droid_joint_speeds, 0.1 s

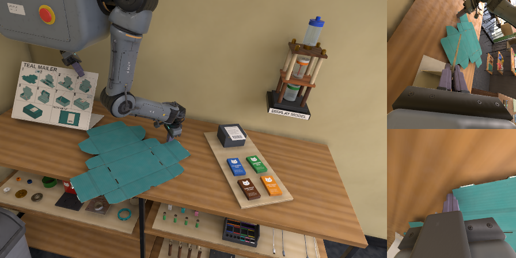R joints -10 -13 29 81 -14 -63 24, 330 -278 15, 15 17 -97, -65 -72 -22, 0. L joints 42 52 -63 78 -76 24 -141, 389 243 252, -28 -69 -67, -82 -18 53, 9. Torso joints 681. Base. Camera -681 -597 836, 81 16 -57, 26 -96 10

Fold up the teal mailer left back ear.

[-0.41, 0.06, -0.09, 0.25, -0.34, 0.21, 0.68, 1.00, -0.01, -0.01, -0.01, -0.02, 0.01, 0.00, -0.02, 1.00, 0.008, 0.000, 0.000, 0.00]
